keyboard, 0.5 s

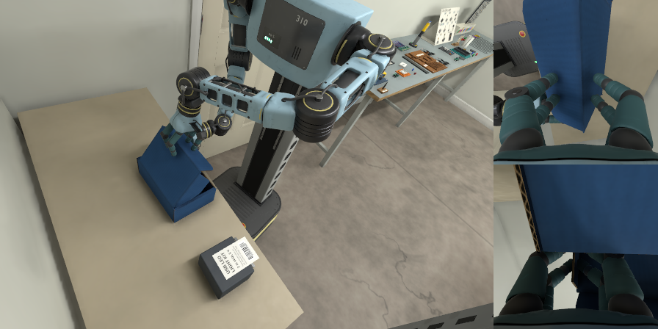R -135 692 628, -84 7 -53, 53 -3 -85, 0, tips 19 -7 131, 19 6 131, -19 7 130, -19 -6 130. L -71 616 559, -11 99 -8, -80 -13 -58, 49, tips 19 32 131, 19 -33 131, -19 -33 131, -19 32 131. Base. Camera 811, 16 75 64, 98 -21 0

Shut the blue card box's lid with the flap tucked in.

R> d11 r1 w8 q5 z2 thumb -1 -19 9 index 1 25 13 middle 1 24 12 ring 1 -23 12 L> d4 f2 w1 q4 index 0 1 1
